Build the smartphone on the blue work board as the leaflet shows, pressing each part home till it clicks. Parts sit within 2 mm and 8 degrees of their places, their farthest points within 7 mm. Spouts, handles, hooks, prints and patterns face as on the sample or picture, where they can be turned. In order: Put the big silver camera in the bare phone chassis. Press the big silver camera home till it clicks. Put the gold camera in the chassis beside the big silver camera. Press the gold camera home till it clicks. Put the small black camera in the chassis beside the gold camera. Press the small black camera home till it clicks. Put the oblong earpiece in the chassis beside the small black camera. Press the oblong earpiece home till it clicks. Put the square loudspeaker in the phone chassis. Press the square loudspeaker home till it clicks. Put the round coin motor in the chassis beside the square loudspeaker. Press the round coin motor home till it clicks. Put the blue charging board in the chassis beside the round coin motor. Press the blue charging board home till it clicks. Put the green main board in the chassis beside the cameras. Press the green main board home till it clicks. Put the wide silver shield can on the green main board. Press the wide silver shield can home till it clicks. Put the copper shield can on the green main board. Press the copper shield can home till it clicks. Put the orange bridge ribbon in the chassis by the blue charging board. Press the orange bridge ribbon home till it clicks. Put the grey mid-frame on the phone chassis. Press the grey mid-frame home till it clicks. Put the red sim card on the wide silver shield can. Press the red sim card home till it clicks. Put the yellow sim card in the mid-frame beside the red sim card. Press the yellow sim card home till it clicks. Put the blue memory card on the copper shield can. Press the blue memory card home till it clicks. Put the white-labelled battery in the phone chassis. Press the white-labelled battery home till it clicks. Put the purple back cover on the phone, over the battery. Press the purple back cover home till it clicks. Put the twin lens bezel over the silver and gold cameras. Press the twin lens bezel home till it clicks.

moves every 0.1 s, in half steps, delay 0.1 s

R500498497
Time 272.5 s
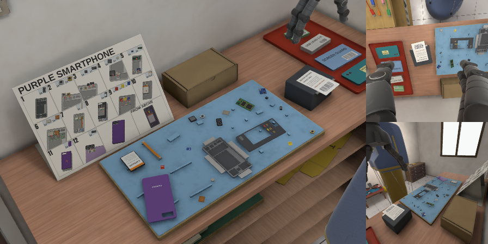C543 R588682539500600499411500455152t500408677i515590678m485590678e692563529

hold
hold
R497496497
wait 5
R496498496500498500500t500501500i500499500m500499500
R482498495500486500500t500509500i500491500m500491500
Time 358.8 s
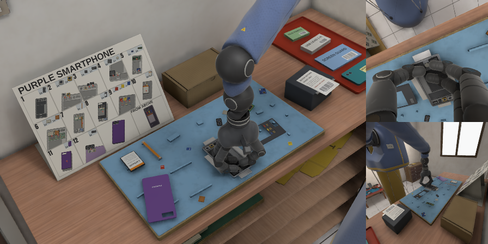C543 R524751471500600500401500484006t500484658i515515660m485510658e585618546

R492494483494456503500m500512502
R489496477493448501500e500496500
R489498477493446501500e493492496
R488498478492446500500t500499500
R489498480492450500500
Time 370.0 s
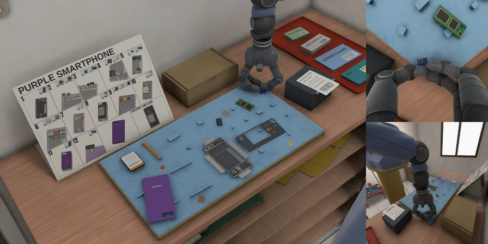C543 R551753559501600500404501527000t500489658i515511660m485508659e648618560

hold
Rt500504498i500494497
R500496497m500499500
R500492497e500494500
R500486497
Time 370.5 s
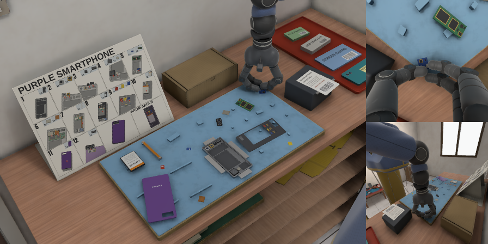C543 R551753559501600500404501527000t500489659i515511661m485506658e648617560

R500478497
R496476482500490500500
R488474459500472500500
R479476432500454500500
R474480409500440500500e460480496
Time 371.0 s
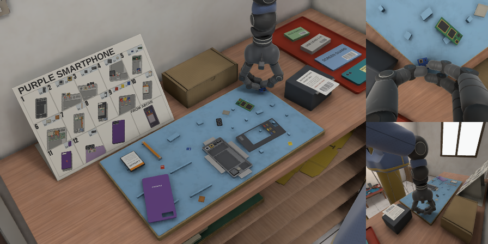C543 R550747553500600500401500512000t500489659i515511661m485505658e646613560

R472488397500432500500e452482496
R472490395500430500500e445486494
R472492395500430500500i500493497e441486493
R472494395499428499500e438488493
R472496395499428499500e434490491
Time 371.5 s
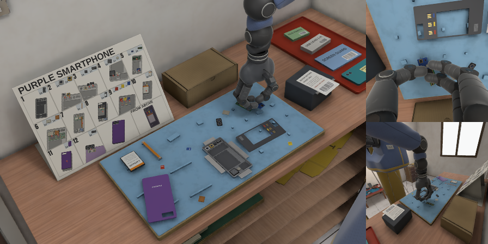C543 R542745525500600501414500448000t500489659i515511661m485505658e630607558

R470498396500430500500e428494488
R470498396500430500500e425494485
R470500393499430499500e418496481
R470502393499430499500e416500478
R470504396499430499500e416498475
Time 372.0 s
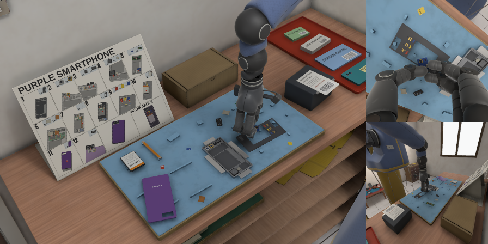C543 R534745496500600501467501406000t500489659i515511661m485505658e606605552

R471504400500432500500e414502471
R474506406500436500500e419506470
R479510423497448500500i500493496e434508471
R486514447497466500500e458512482
R492510472500482500500e480514494
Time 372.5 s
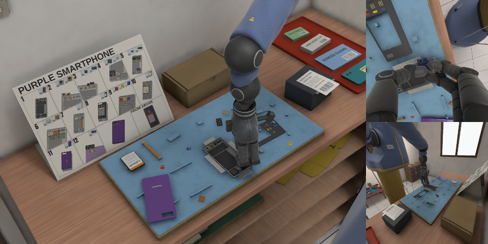C543 R528747473500600500522500402000t500489659i515511661m485505658e586605544

R497504489e493510498
hold
R500496497499500501500
hold
hold
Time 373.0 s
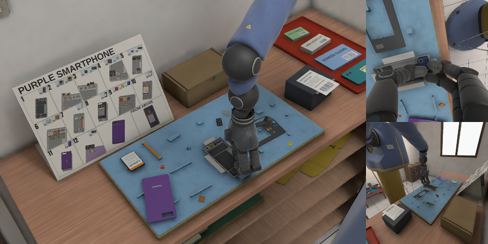C543 R527749469499600500530500405000t500489659i515511661m485505658e583606543

R500504497500496500500
R502510496500492500500
R502510496
R500506497
hold
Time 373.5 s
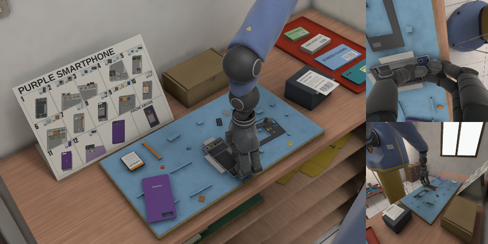C543 R527751469499600499533500406000t500489659i515511661m485505658e583608543

Ri500492495
hold
hold
Rt500502499i500496498
R500496497t500500499i500500501
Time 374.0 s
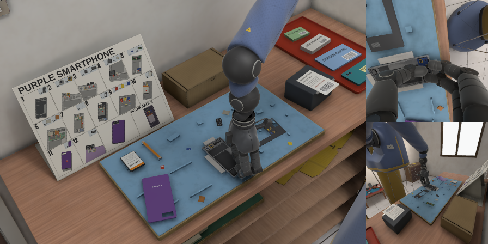C543 R527751469499600499533500406000t500489659i515510661m485505658e583608543

Rt500498500i500502500m500502500
R500496497t500497500i500503500m500503500
R499494499t500494500i500506499m500508500
R501494499501498499500t500487500i500513499m500516501
R509496495499488499500i500511499
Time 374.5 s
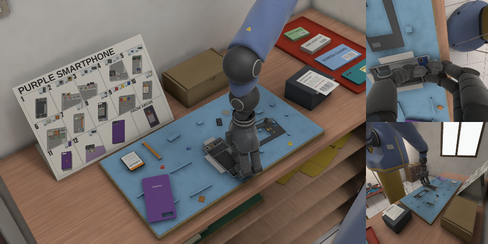C543 R527750469499600499533500406006t500484659i515515661m485510658e583607543

R516500488496478498500m500510502
R519500488494474497500m500505501
R519500491494476497500
R510502493497484497500e506500503
R503506494e496502498
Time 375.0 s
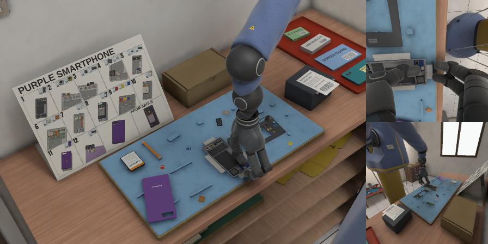C543 R532751467502600496551495414027t500474659i515524660m485523660e585608544

R499512496e501510504
R499518499e501518504
R500524500e498522504
R500530500
R500528497t500497505
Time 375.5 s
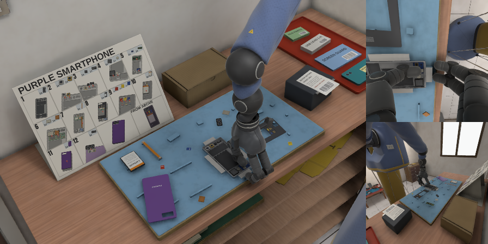C543 R531754468502600497552496415024t500477654i515524660m485524660e583609544

R503524494t500496508
R504508493
R506490492t500495509i500499501m500500501
R504478493t500495508
R502472496t500495506
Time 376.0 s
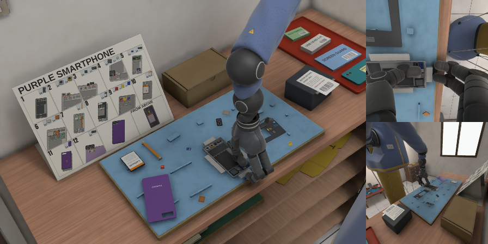C543 R532752467502600496552496415027t500475660i515524660m485524660e584608544

R502478496t500499501
Rt500502497
R500498497t500503496
Rt500502497
R500498500500498500500t500499498i500502500m500501500
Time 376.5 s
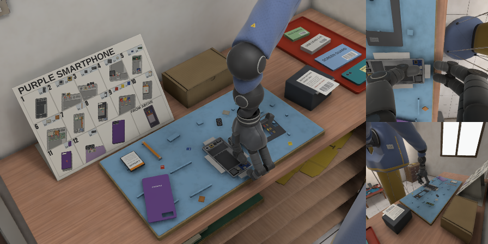C543 R532749467503600496552495415027t500474660i515523660m485524660e585606544

R502492517499486499500
R506484541499472499500e541478514
R509484571497454497500e555468517
R510486589496440496500e558468517
R512490596494434494500e548472513
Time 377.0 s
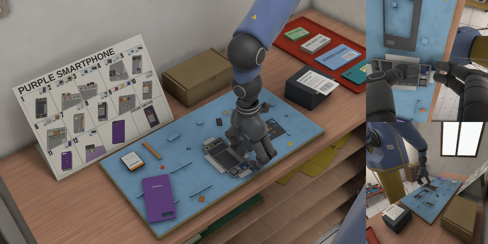C543 R533746479505600495573492433030t500473658i515525660m485525660e596600547

R512494596497432494500
R510494598499432493500
R512494596502432493500e522492506
R512494596502432493500e529512513
R513496598502434493500e535528519
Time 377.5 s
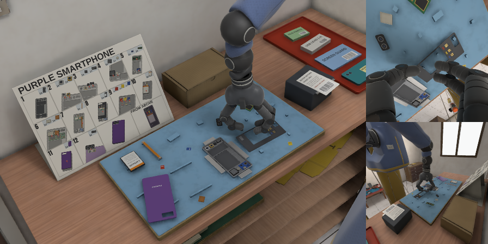C543 R537745507514599498599486491030t500473658i515525660m485525660e604596549

R515498597503434492500e522516512
R513498595504432493500e508490500
R510498589506436494500e515500505
R509498579506444494500e522520512
R511502561504456496500
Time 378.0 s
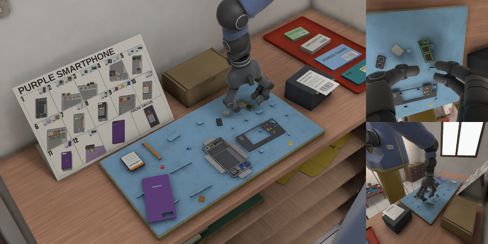C543 R540745534518598509584480550030t500473658i515525660m485525660e611598552

R507502540504468499500
R501500518504484499500
hold
hold
hold
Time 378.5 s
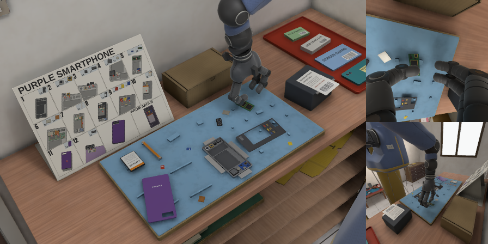C543 R541746543517598514573478565030t500473658i515525660m485525660e612598552

R497508494
R494518494500500500500
R494518494
R497512497
R500508497
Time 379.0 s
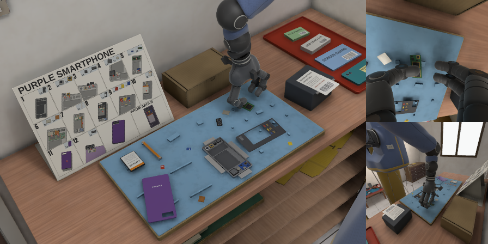C543 R540750542517597514573478565030t500473658i515525660m485525660e610601552

R500506497
hold
Rt500500501
hold
hold
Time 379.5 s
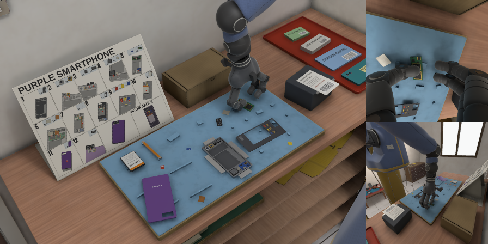C543 R540751542517598514573478565029t500474658i515525660m485525660e610602552

R502500496
hold
R502500490t500499502
R503500486
R503502483t500498502
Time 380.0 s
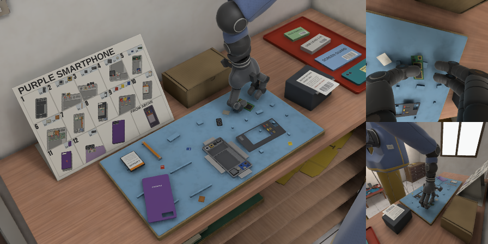C543 R540751541517598514573478565029t500474658i515525660m485525660e609602552

R503504483
R502504484
R502504484t500497502
R502504484
R502502487
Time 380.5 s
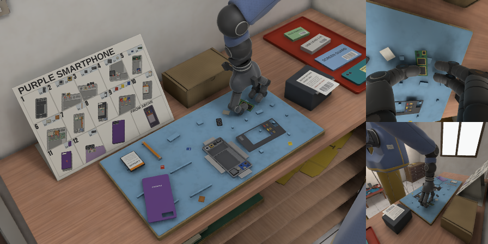C543 R540752537517598514573478565029t500474658i515525660m485525660e609602552

R502500490
R500498494
R500494497
R500488497499500501500
R499484490494496506500t500499500
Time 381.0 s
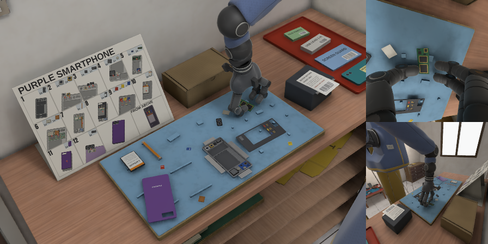C543 R540751536516598514573479565031t500472660i515525660m485525660e609602552

R496484484488494511500t500501499
R495492483487494515500e563526520
R495498483487494515500e569546523
R495498483486492514500e565538519
R493494484487494512500e558524514
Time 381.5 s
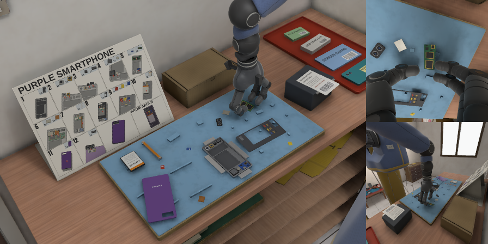C543 R539750532504600502570496571030t500472659i515525660m485525660e625608557

R496494487493496510500e534512507
Re517506503
hold
hold
hold
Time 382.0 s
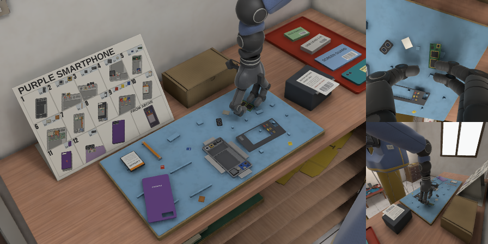C543 R538749530500600499569501573030t500472659i515525660m485525660e629609558

hold
R492494518
R488494536499498499500
R495500530
R504508513
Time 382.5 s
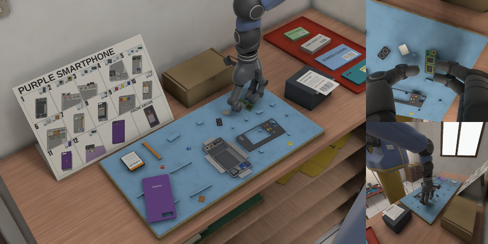C543 R537749536500600498568501573030t500472659i515525660m485525660e629609558

R503508503
R501508499
R500506497
R499504496
R497500494
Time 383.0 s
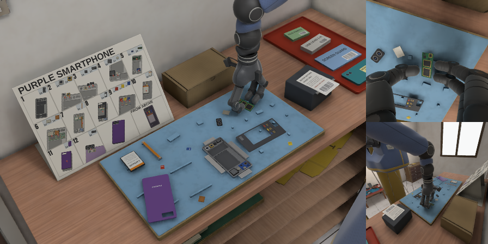C543 R537752537500600498568501573030t500472659i515525660m485525660e629611558

R496498493
R493498490
R490498487
R490498487
R492498488
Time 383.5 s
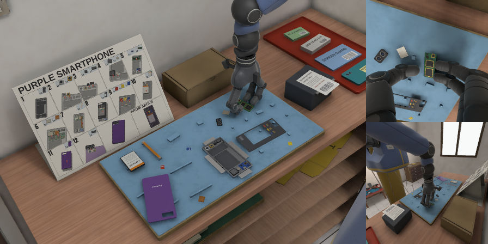C543 R535752535500600498568501573030t500472659i515525660m485525660e627611558

R495494491
R497490494
R497492497
hold
hold
hold
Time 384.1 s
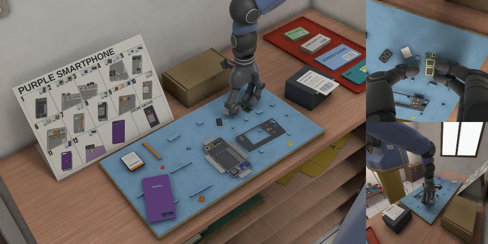C543 R534751534500600498568501573030t500472659i515525660m485525660e626610558

R498496516t500494499i500507500m500507500
R495494535
R495492544
R495494544t500498500
R493496542e497500500
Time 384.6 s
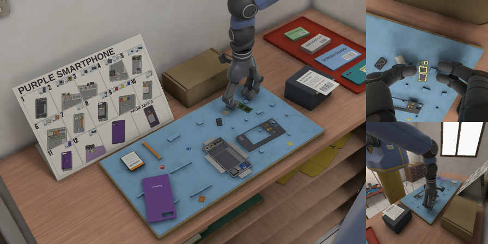C543 R533750543500600498568501573043t500467658i515532660m485532660e627610558

R492496538e497498500
R497496523
R500498506
hold
hold
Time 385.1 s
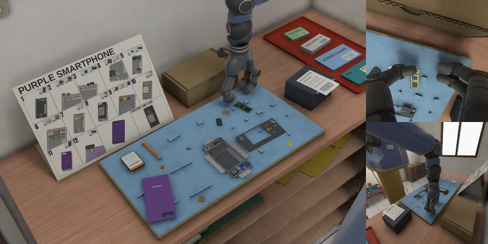C543 R532751549500600498568501573043t500466658i515532660m485532660e627610558

R496504496
R494512494503500500500
R497514494
R500510494
R503504494
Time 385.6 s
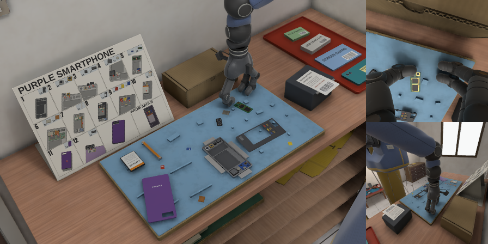C543 R532754548500600499568500573043t500466658i515532660m485532660e625612558

R507500493
R510500490
R512500486
R513500485
R513500485
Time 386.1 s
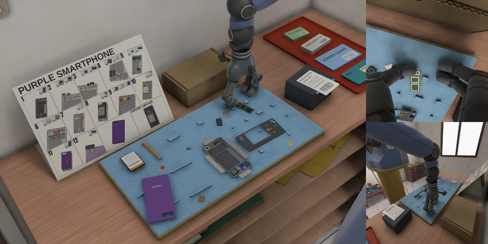C543 R534754546500600500568500573043t500466658i515532660m485532660e627612558

R509498489
Ri500500501m500501501
R500492497
R499484499
R499486499
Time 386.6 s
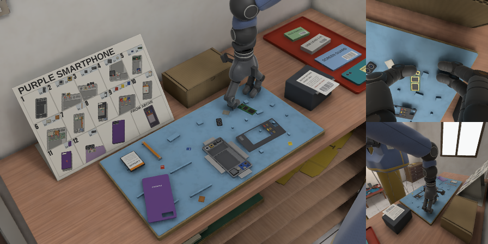C543 R535753545500600499568500573044t500466658i515532660m485532660e628611558

R500492497
hold
hold
R500490497t500505500i500495499m500495499
R502484493t500506500
R508486470i500495500m500495500
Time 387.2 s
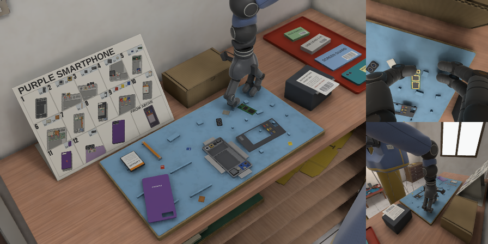C543 R535751545500600499568500573039t500469658i515530660m485530660e629610558

R514492448t500500499i500499500m500499500e506496500
R517494440t500505497i500495498m500495498e503498500
R516494441t500499500i500498500m500498500e504502502
R511496462t500505498i500494498m500494498e504504502
Rt500500502i500501501m500500501e504504502
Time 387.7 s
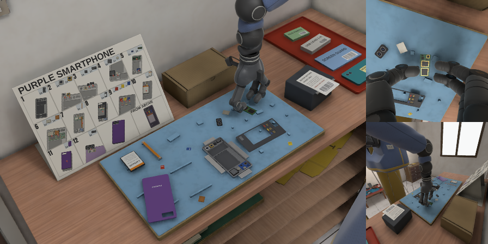C543 R539749533500600500568500573029t500474657i515525659m485525659e630609558

Rt500503500i500497500m500497500
Rt500498502i500502501m500502501
R500500497i500502501
R500506497
R500512497
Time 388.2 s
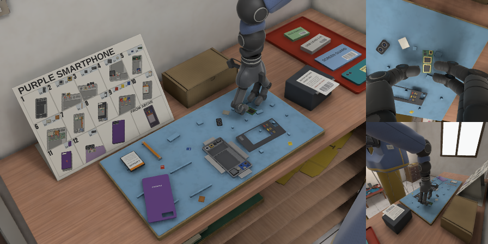C543 R539750532500600499568500573029t500473658i515525660m485525660e630609558

R500514497499500501500
R500512497
R501508499500500500500
R499504499
hold
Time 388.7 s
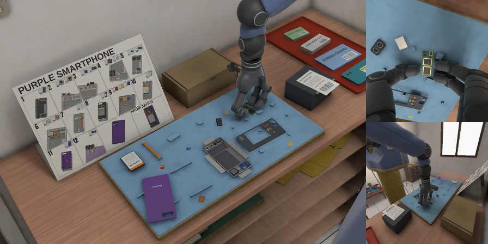C543 R540753532500600498568501573030t500473659i515525660m485525660e629612558

hold
R500500497
hold
R500498497
R500494497
R500488497
R500480497
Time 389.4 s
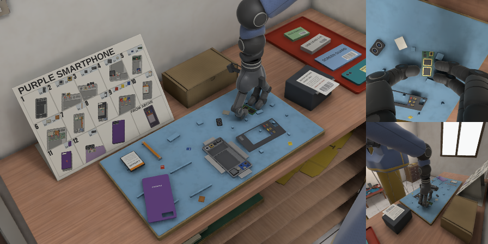C543 R539753532500600499568501573030t500473659i515526660m485525660e630611558

R500476497
R500484497
hold
hold
R500484500501506499500t500505500i500496500m500496501
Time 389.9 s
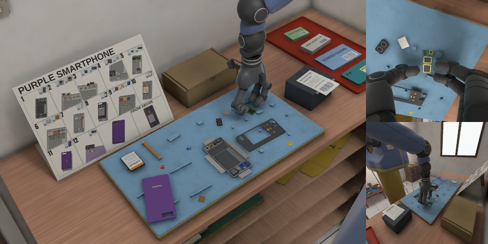C543 R539750532500600499568501573030t500473659i515526660m485525660e630610558

R501474501501516499500t500506500i500495500
R504478507504542496500i500495500m500495500e496494498
R508492514504564493500t500503500i500495500m500495500e492502500
R505504511503550494500t500502500
R504512504502524496500t500500499i500498499m500498499
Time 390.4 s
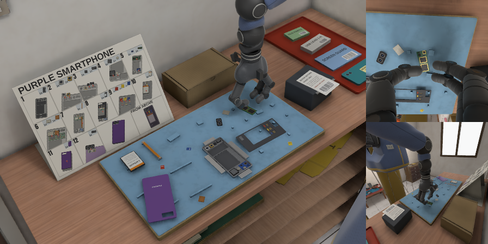C543 R541747535503600500589497545018t500479659i515519660m485519660e630609558

R503508500501508499500t500505497i500495498m500495498
Rt500500499i500499499m500498499
Rt500503499i500496499m500496499
Rt500499502i500502501m500502501
R499500499
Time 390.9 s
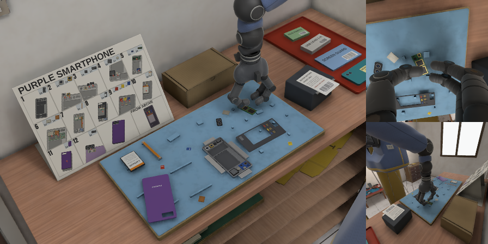C543 R541749535504600501592496540011t500482657i515515659m485515659e629610558

R499508499
R500516497
R500516497
R500512497
R500508497
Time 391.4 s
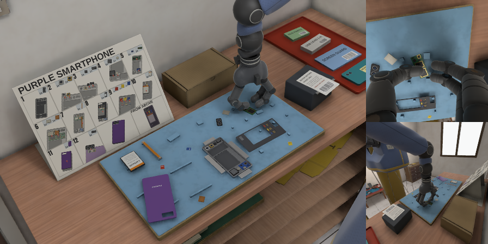C543 R541752535505600501592496540014t500481659i515518660m485517660e628612558

R500506497
hold
hold
hold
R499500501
R494500506t500498501
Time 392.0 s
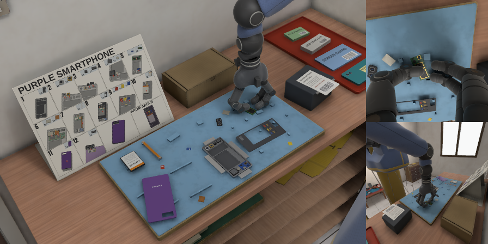C543 R541753535504600501592496540014t500482658i515518660m485517660e628613559

R493500507t500498502
R494500506
R494498506
R494500506t500497502
R497498503t500498502
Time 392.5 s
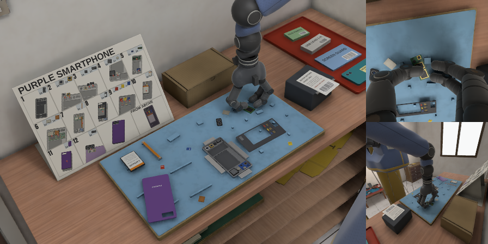C543 R540753537504600501592496540014t500481658i515518660m485517660e628613558

Rt500498502
R500492497t500498502
R500486497
R500478497t500500501
R500472497t500501499
